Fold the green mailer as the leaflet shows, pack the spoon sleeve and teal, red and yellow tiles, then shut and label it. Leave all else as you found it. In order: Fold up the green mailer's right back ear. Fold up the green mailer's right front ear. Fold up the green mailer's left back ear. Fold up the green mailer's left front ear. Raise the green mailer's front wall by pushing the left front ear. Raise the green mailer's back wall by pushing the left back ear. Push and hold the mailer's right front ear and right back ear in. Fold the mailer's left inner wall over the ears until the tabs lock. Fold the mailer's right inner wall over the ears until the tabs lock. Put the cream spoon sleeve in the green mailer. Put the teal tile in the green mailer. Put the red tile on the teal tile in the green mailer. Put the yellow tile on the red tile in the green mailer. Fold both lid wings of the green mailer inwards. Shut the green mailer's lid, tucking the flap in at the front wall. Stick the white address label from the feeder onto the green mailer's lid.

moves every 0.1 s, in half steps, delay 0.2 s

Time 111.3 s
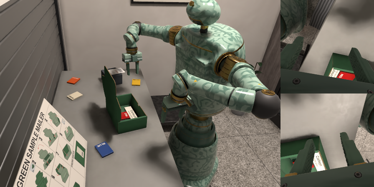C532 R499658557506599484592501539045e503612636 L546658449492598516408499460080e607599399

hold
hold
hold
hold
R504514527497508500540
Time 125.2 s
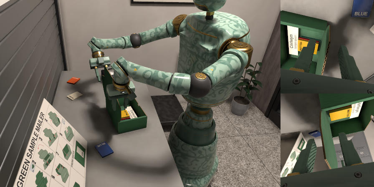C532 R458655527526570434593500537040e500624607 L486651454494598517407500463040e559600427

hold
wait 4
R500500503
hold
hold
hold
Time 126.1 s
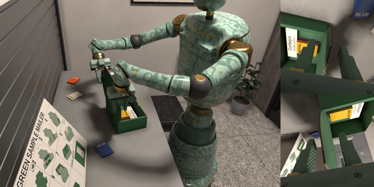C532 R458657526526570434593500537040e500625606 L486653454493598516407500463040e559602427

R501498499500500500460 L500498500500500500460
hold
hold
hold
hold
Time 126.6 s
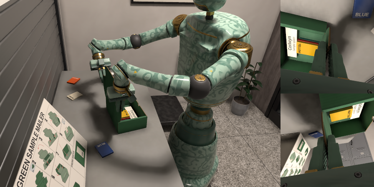C532 R458657526526570434593500537002e500625606 L486653454493598516407500463002e559602427

hold
R507498501500514500500 L506500503501484501500
R514500503500532500500 L511500506501468501500
R521500504500544500500 L516500510500454500500
R524500504501550499500 L517500514500448500500
R525502503501552499500 L517500514501444501500
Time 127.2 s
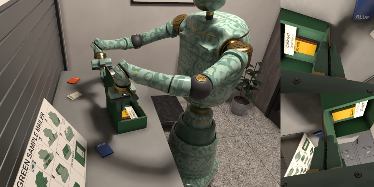C532 R459657526518571431597501526002e502627611 L487653454492598516412500453002e561601426

R527502499500554500500 L517500517501444501500
R527502496500554500500 L515500518501444501500
R527504496500554500500 L514500517501444501500
R527504493500552500500 L513502518500444503500
R525504492499552501500 L511502520501446504500
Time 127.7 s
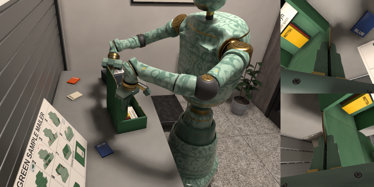C532 R465656527483570430598502478002e510630626 L491653458483598509444498417002e565599421

R523506489496552501500 L511502523503444506500
R523506486496552501500 L510502521501444507500
R521506485494552503500 L508504523501446507500
R521506485493552504500 L508504523503448508500
R520508483491550506500 L507506524503448511500
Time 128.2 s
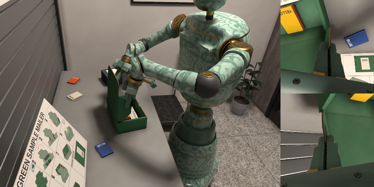C532 R471657525449566444576503435002e515639623 L494653463476597499491497400002e565596421

R520510483489548508500 L510508524503448517500
R523514489484544515500 L514516523500456525500
R524518493480536523500 L521520521496468533500
R525524500480520531500 L525526517490484538500
R524528507481504535500 L527530513486498540500
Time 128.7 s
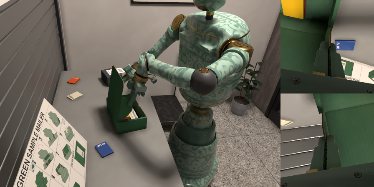C532 R476659521423555468539501408002e525655606 L496655469465593486536500407002e562594423

R521530510484496535500 L524530510486504537500
R517526509487496530500e508496534 L520524509489504528500
R510516504491498517500 L511514506494502514500
R506508503496498504500 L506504503499502504500
hold
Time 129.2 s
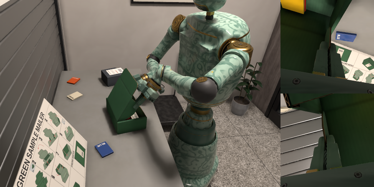C532 R482665522408523468533499406002e532658612 L502662472438574474540502408002e564603423

R503504500
L501500501503500497540
L501500501503500497540
L500500500501500499538
hold
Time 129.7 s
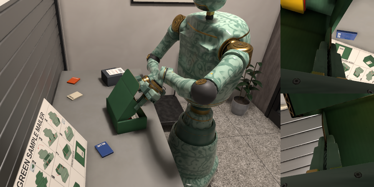C532 R482666522408520467533499406002e532658612 L503663472436572474540502408017e564604423

hold
hold
L513484507
L525468509501500499500
L534456503501494496500e500466494
L538450493506480492500e494454497
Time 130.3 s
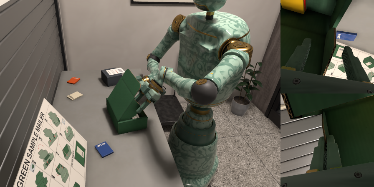C532 R482666522408520467534499406002e532658612 L504662473437573474540502408055e565604422

L538450476510458482500e490442501
L536452459513444473500e491432506
L520456460509464469500
L506462469503496469500
L489470480497532472500
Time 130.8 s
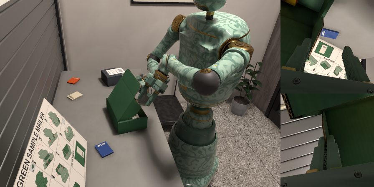C532 R482666522408520467534499406002e532658612 L513650469453581466561503421055e564592422

L476474490493558476500
L469476494492574477500
L467476496492582477500
L467476496493584476500
L469476494490584476500
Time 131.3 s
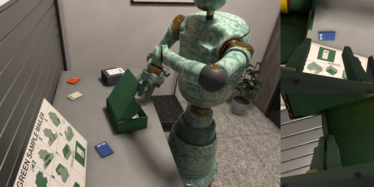C532 R482666523408520467534498406002e532657612 L510642464465590475534487407055e568588418

L469476494490584476500e491514506
L470476496492584477500
L472476494492584477500
L472476494492582477500
L475478497492578480500
